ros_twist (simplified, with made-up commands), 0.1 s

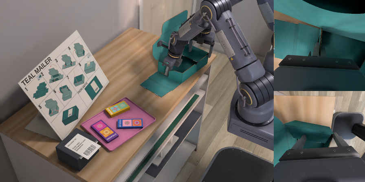R 444 -154 69, 3 -1 -100, -99 -11 -3, 95. L 530 28 17, 22 0 -98, 0 -100 0, 2. Base. Camera -83 1233 1040, 42 -63 -65, -83 -55 0

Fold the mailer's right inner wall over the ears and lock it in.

right_twist: {linear: {x: -0.005, y: -0.072, z: 0.003}, angular: {x: -0.01, y: -0.02, z: 1.47}}
right_gripper: {position: 0.095}
left_twist: {linear: {x: 0.001, y: -0.003, z: 0.000}, angular: {x: 0.00, y: 0.00, z: 0.00}}
left_gripper: {position: 0.000}
cmd_vel: {linear: {x: 0.000, y: 0.000}, angular: {z: 0.00}}
